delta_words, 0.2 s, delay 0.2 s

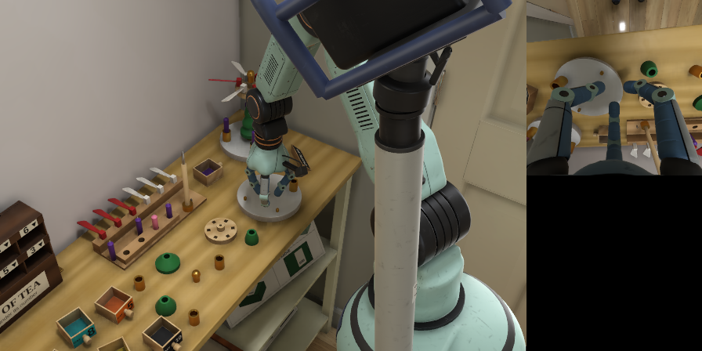R 21 949 1032, 0 100 0, -94 0 -35, 32, tips 0 -24 146, 21 12 146, -21 12 146. Base. Camera 1815, 1 65 76, 100 -1 0

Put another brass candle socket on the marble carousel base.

R left 56 up 1 near 77 ccw 16 close 1t500501500i499500500m500500500 B500500500
